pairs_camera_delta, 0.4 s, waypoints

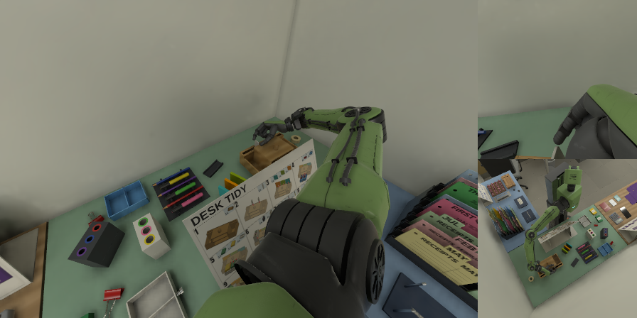R 90 -85 727, -64 76 8, -60 -56 57, 19, tips 13 23 125, 15 71 125, 7 44 74, -10 40 66. Base. Head -49 46. Camera 570, 0 -70 -72

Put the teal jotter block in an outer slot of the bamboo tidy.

position x=-1 y=-63 z=-65 rotation rx=+0.1 ry=-0.1 rz=+0.0 grip=+1 thumb thumb_x=+1 thumb_y=+0 thumb_z=+0 index index_x=+0 index_y=+0 index_z=+0 middle middle_x=+0 middle_y=+0 middle_z=+0 ring ring_x=+0 ring_y=+0 ring_z=+0 | base forward=+0 left=+0 turn_left=+0.0
